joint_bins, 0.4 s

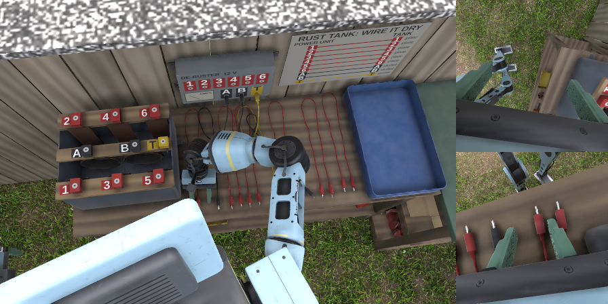R joints 103 40 -110 93 -66 73 68, 393 -188 788, -50 23 -84, 42 91 0, 46. L joints 144 71 -95 127 -68 102 -53, 356 317 1101, 0 -1 -100, 93 -36 0, 110. Torso joints 431. Base. Camera 123 -150 2075, 28 -15 -95, -45 -89 1

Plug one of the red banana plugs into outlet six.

125 127 127 126 126 125 127 106 128 128 128 128 128 128 128 255 128 128 128 128
